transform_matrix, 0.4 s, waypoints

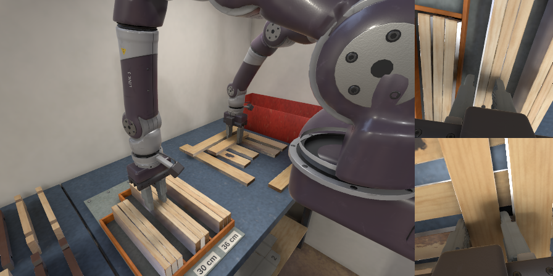R 555 -242 28, 1 0 -100, 100 3 1, 46. L 431 248 67, 1 -1 -100, 0 -100 1, 28. Base. Camera 31 448 456, 64 -63 -44, -71 -71 -2
right matrix: -0.026 1.000 0.009 0.555 1.000 0.026 -0.003 -0.242 -0.003 0.009 -1.000 0.028; gripper: 0.046
left matrix: 1.000 0.001 0.008 0.431 0.002 -1.000 -0.011 0.248 0.008 0.011 -1.000 0.067; gripper: 0.028
base: 0.000 0.000 0.000

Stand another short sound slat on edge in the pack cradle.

right matrix: -0.021 1.000 0.009 0.550 1.000 0.021 -0.004 -0.239 -0.004 0.009 -1.000 0.067; gripper: 0.036
left matrix: 1.000 0.006 0.013 0.431 0.006 -1.000 -0.004 0.248 0.013 0.004 -1.000 0.079
